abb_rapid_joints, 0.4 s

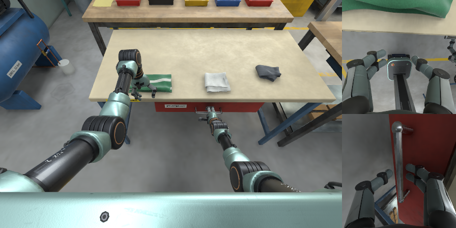R joints 18 0 41 -2 -7 2, 642 -237 684, 79 0 -62, 62 0 79, 28, tips 0 -23 146, 12 23 146, -12 23 147. L joints 43 -8 53 2 -97 96, 624 130 877, -2 -13 -99, 0 -99 13, 54, tips 0 36 145, 12 -35 146, -12 -35 147. Torso joints 762. Base. Head 0 58. Camera 123 0 1509, 53 0 -85, 0 -100 0
T_ROB_R: MoveAbsJ [18.4,-0.1,40.8,-2.4,-7.1,2.2], vmax, fine, tool0;
T_ROB_R: g_MoveTo 28.2;
T_ROB_R: Set_thumb [0.0,-22.6,145.7];
T_ROB_R: Set_index [11.5,22.6,146.5];
T_ROB_R: Set_middle [-11.5,22.7,146.5];
T_ROB_L: MoveAbsJ [43.5,-8.2,53.4,1.9,-97.3,96.0], vmax, fine, tool0;
T_ROB_L: g_MoveTo 54.0;
T_ROB_L: Set_thumb [0.0,36.1,145.4];
T_ROB_L: Set_index [11.5,-35.2,146.2];
T_ROB_L: Set_middle [-11.5,-34.9,146.5];
Set_torso [761.9];
Set_base [0.0,0.0,0.0];
Set_head [0.1,58.0];

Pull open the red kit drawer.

T_ROB_R: MoveAbsJ [18.5,-0.1,40.7,-2.4,-7.1,2.2], vmax, fine, tool0;
T_ROB_R: g_MoveTo 13.9;
T_ROB_R: Set_thumb [0.0,-15.0,145.6];
T_ROB_R: Set_index [11.5,15.2,146.5];
T_ROB_R: Set_middle [-11.5,15.0,146.5];
T_ROB_L: g_MoveTo 54.1;
T_ROB_L: Set_thumb [0.0,36.3,145.4];
T_ROB_L: Set_index [11.5,-35.5,146.1];
T_ROB_L: Set_middle [-11.5,-34.5,146.5];
